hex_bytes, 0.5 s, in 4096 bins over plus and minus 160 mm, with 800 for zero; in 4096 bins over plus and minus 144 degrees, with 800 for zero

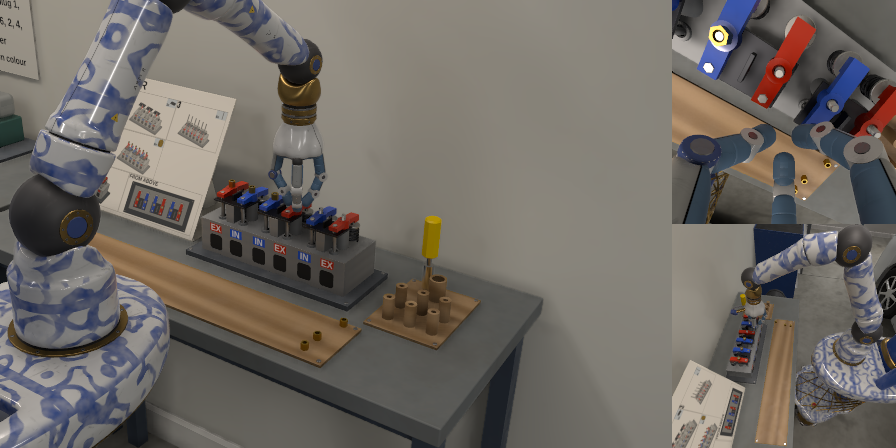R -47 574 1312, 0 100 0, 87 0 -50, 16, tips 0 -16 147, 14 8 146, -14 8 146. Base. Camera 737, 2 43 90, 100 -4 0

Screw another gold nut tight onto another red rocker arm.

5A5B8A9767FF7FF4B0E0C800800800800800800800800800800800800
